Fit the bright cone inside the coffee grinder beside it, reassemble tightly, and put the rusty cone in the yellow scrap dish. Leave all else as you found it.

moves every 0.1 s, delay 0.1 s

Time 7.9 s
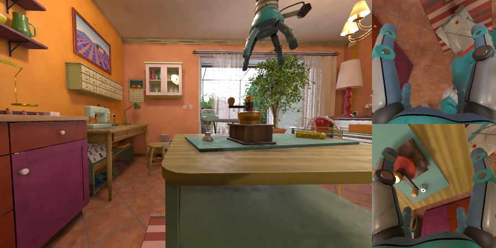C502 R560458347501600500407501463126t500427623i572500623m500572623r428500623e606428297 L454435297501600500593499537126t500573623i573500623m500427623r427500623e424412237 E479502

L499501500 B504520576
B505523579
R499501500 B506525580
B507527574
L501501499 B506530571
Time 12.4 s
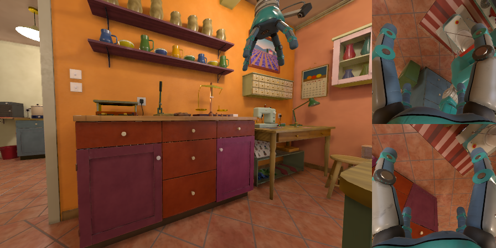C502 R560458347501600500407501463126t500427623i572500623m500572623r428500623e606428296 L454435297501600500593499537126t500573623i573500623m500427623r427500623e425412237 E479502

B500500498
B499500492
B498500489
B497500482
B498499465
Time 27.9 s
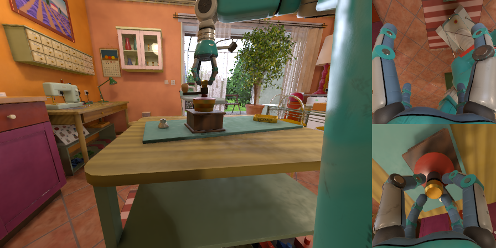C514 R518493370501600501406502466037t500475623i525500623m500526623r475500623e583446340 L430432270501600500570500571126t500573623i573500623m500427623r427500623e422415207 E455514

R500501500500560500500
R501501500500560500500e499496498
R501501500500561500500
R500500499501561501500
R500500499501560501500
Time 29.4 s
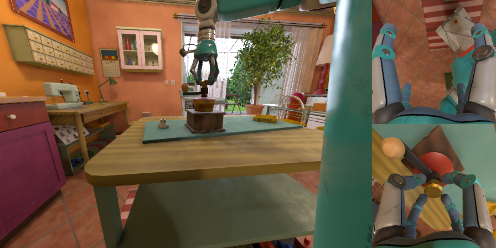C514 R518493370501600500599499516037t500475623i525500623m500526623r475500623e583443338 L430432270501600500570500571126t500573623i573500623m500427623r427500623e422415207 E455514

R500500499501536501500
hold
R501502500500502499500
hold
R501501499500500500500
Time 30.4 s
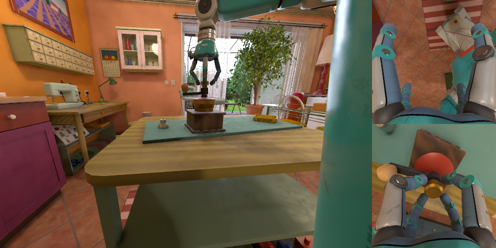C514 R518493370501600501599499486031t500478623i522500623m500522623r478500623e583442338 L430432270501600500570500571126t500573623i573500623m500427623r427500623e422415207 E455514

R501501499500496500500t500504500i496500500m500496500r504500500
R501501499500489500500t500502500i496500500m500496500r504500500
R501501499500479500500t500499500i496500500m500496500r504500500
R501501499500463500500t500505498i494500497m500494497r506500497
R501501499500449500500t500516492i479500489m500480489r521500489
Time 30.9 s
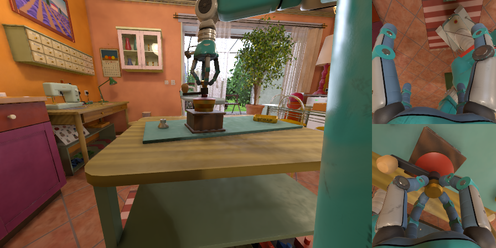C514 R518493370501600501598499519026t500480623i519500623m500519623r481500623e583443338 L430432270501600500570500571126t500573623i573500623m500427623r427500623e422415207 E455514

R500501499500442500500t500525485i468500477m500469478r532500478e499499500
R501500499500440500500t500521488i472500482m500473483r527500483
R501500499500440499500t500518490i475500484m500475485r525500485
R501500499500440499500r524500485
R501500499500440500500t500521488i471500481m500472482r528500482e499500500
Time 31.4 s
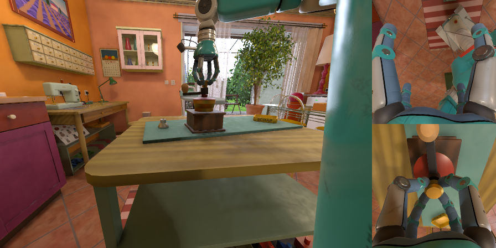C514 R518493370501600501530499595022t500482622i518500622m500518622r482500622e583444339 L430432270501600500570500571126t500573623i573500623m500427623r427500623e422415207 E455514

R501500499499440500500t500520489i473500483m500474483r526500483
R501500499500440499500m500474484
R501500499500441500500t500522487i470500480m500471480r529500480
R501500499500441500500t500518490i475500485m500475485r524500485e500499500
R501500499500441500500t500519489i473500483m500474484r526500484
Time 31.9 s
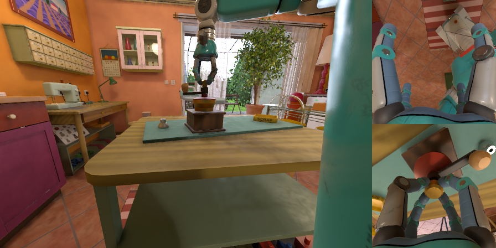C514 R518493370501600500429501570022t500482622i518500622m500518622r482500622e583445339 L430432270501600500570500571126t500573623i573500623m500427623r427500623e422415207 E455514

R501500499500440500500t500522487i470500480m500471481r529500481
R501500499500440499500t500523486i469500478m500469479r531500479
R501500499500441499500t500524485i467500476m500468477r532500477
R501500499500441500500t500525484i466500475m500467476r533500476e500499499
R501500499500440500500
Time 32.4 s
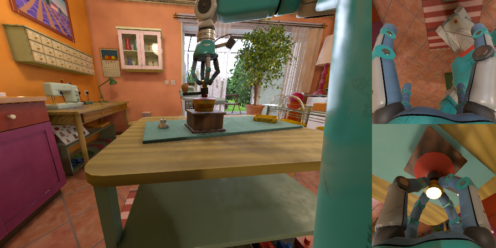C514 R518493370501600501405502469022t500482622i518500622m500517622r482500622e583446340 L430432270501600500570499571126t500573623i573500623m500427623r427500623e422415207 E455514

R501500499500440500500m500467475r533500475
R501500500500440500500
R501500500500440500500e500499500
R501500500500440500500
R501500500500440500500
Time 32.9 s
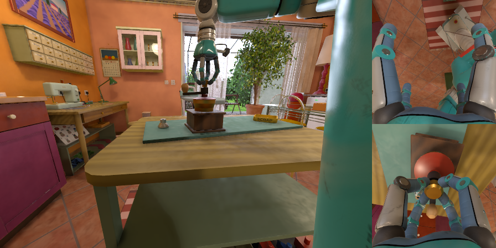C514 R518493370501600501484501401022t500482622i518500622m500517622r482500622e584447340 L430432270501600500570500571126t500573623i573500623m500427623r427500623e422415207 E455514

R501500500500440500500
R501500500500441500500
R501500500500441500500e500498499
R501500499500444500500
R501500499501464500500
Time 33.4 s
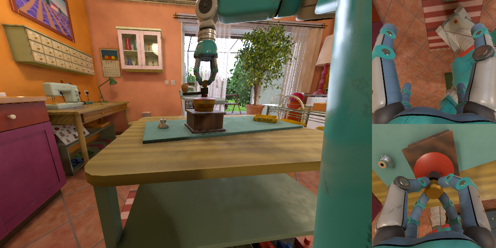C514 R518493370501600500579500439022t500482622i518500622m500517622r482500622e584448340 L430432270501600500570499571126t500573623i573500623m500427623r427500623e422415207 E455514

R501500500500486500500
hold
hold
R501500499500502500500t500520489i473499483m500474483r527499483
R501500499501503500500t500507497i490500496m500490496r510500496
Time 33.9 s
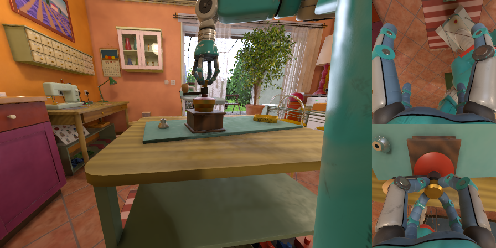C514 R518493370501600500586500448022t500482622i518500622m500517622r482500622e584448340 L430432270501600500570499571126t500573623i573500623m500427623r427500623e422415207 E455514

R501500499501507500500t500499500i501500500m500501500r499500500
R501500500500515500500t500498500i502500500m500502500r498500500
R500501500500533500500t500497500i503500500m500503500r497500500
R500501499500550500500t500497500i503500500m500503500r497500500
R500501499500559500500e500496498
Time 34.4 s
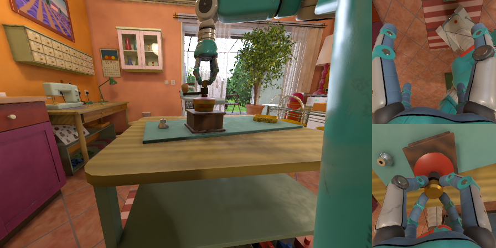C514 R518493370501600501553500415030t500478623i521500623m500521622r478500623e584448340 L430432270501600500570500571126t500573623i573500623m500427623r427500623e422415207 E455514

R500500499500561501500i502500500m500502500
R500500499501560500500t500498500i502500500m500502500r498500500
R501501499500560500500i503500500m500503500r498500500
R501501499500561500500e500496498
R501501500500561500500t500499500r498500500
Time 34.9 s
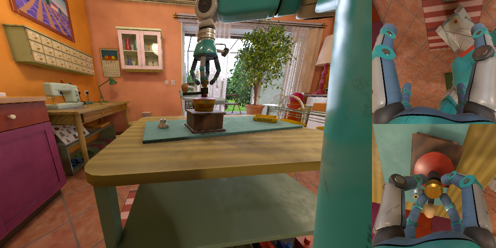C514 R518493370501600501448501415036t500475623i525500623m500524623r476500623e583447340 L430432270501600500570500571126t500573623i573500623m500427623r427500623e422415207 E455514

R500500499501560500500
R500501499500560500500
R501501499500561501500e500496498
R501500500500561501500
R500500499501561500500
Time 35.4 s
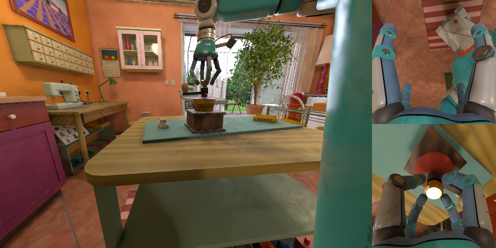C514 R518492370501600501400501509037t500475623i525500623m500525623r474500623e583445339 L430432270501600500570500571126t500573623i573500623m500427623r427500623e422415207 E455514

R500501499500561500500
R501501500500560500500e500496498
R501501500500561500500
R500500499501560500500
R501501499501561500500
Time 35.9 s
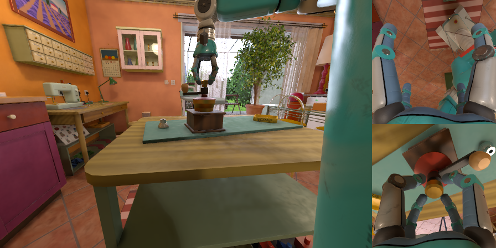C514 R518492370502600500464500593037t500475623i525500623m500525623r474500623e583444339 L430432270501600500570500571126t500573623i573500623m500427623r427500623e422415207 E455514

R501501500500561501500e500496498
R501501500500561501500
R500500499501560500500
R500501499501560500500
R501501499500561501500e500496498
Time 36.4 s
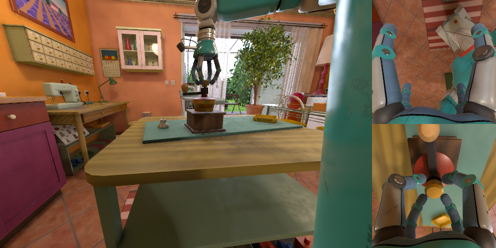C514 R518493370501600500567499574037t500475623i525500623m500525623r474500623e583444339 L430432270501600500570500571126t500573623i573500623m500427623r427500623e422415207 E455514

R501500499500561501500
R500500499500560500500
R500501500500557500500
R501501500500536500500
R501501499501514500500
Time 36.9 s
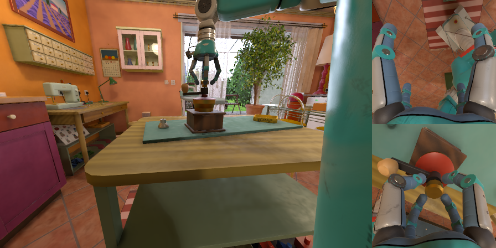C514 R518493370501600500599499486037t500475623i525500623m500525623r474500623e583443338 L430432270501600500570500571126t500573623i573500623m500427623r427500623e422415207 E455514

hold
R500500499500500500500
hold
Rt500504500i497500500m500497500r503500500
R501501500500499500500i496500500r504500500
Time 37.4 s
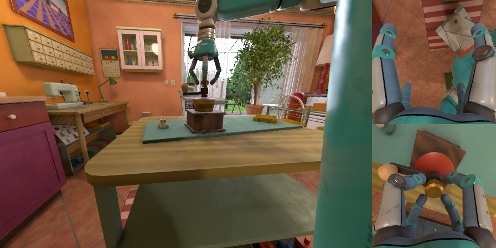C514 R518492370501600501599499484036t500476623i525500623m500525623r475500623e583443338 L430432270501600500570500571126t500573623i573500623m500427623r427500623e422415207 E455514

R501501500500498500500t500504500m500496500
R501501499500497500500t500504500i496500500m500496500r504500500
R501501499500496500500t500504500i496500500r504500500e500496498
R501501499500489500500i496500500m500496500r504500500
R500501499500479500500t500499500i496500500m500496500r504500500
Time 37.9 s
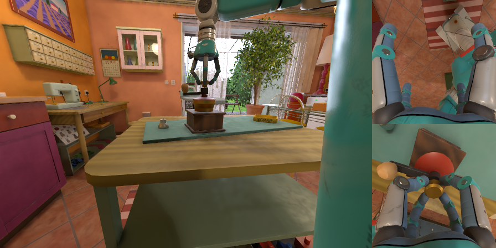C514 R518493370501600500600499493026t500480623i520500623m500520623r480500623e583442338 L430432270501600500570500571126t500573623i573500623m500427623r427500623e422415207 E455514

R501501499500462500500t500501500i499500500m500499500r501500500
R501501499500448500500t500512495i485500493m500486493r515500493
R500501499500442500500t500522488i471500482m500473483r528500483e499500500
R500501500500440500500t500527482i464500472m500465474r535500473
R501500500500440500500i465500473m500466475r534500474
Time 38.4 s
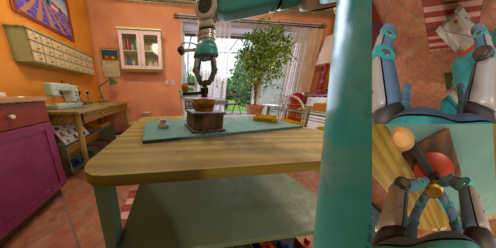C514 R518493370501600500567499574022t500482623i518500622m500518622r482500622e583443338 L430432270501600500570499571126t500573623i573500623m500427623r427500623e422415207 E455514

R501500499500441500500
R501500499500440500500t500520488i472500482m500473483r527500483e499499500
R501500499500440499500t500518490i474500484m500476485r524500485
R500500499500440499500
R501500499500440500500t500520489i473500483m500474484r526500484
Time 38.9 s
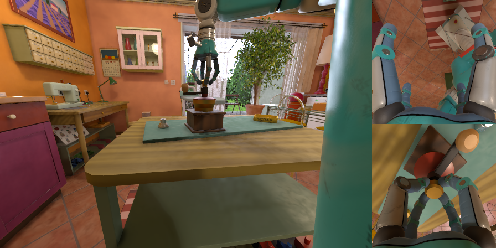C514 R518493370502600501465500594022t500482623i518500622m500518622r482500622e583444339 L430432270501600500570500571126t500573623i573500623m500427623r427500623e422415207 E455514

R501500499500440500500r527500483
R501500499500440500500e499499500
R501500499499440499500
R501500499500440499500
R501500499500440500500t500521488i471500481m500472482r528500482
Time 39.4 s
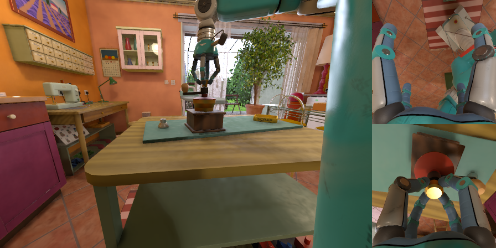C514 R518492370502600501401502511022t500482623i518500622m500518622r482500622e583445339 L430432270501600500570500571126t500573623i573500623m500427623r427500623e422415207 E455514

R501500499500440500500t500520488i473500482m500474483r526500483e501500500
R501500499500441500500
R501500499500441500500
R501500499500440500500t500519489i474500484m500475485r525500484
R501500499500440499500t500520489i473500483m500474484r526500484e499499500
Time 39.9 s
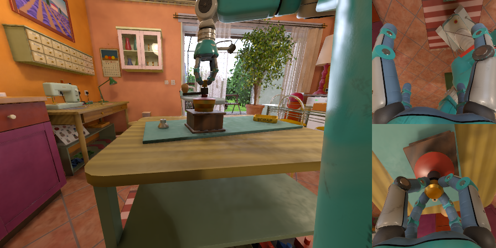C514 R518493370501600501444501417022t500482623i518500622m500518622r482500622e584447340 L430432270501600500570500571126t500573623i573500623m500427623r427500623e422415207 E455514

R501500499500440499500t500519489i474500484m500475485r525500484
R501500499500440500500t500520488i473500482m500474483r527500483
R501500499500440500500t500519489i474500484m500475485r525500484
R501500499500440500500e500499499
R501500499500440500500t500521488i471500481m500472482r528500482
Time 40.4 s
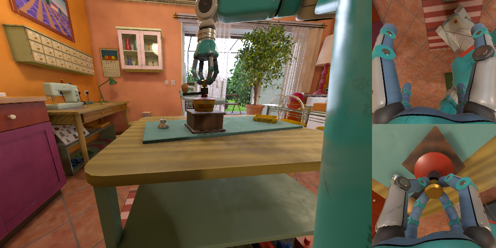C514 R518492370501600501548500412022t500482623i518500622m500518622r482500622e584447340 L430432270501600500570499571126t500573623i573500623m500427623r427500623e422415207 E455514

R500500499500444500500t500523485i468500477m500469478r531500478
R501501500500464500500t500526483i466500474m500467475r534500475
hold
R501501499500498500500
Rt500520488i472500482m501473483r527500482
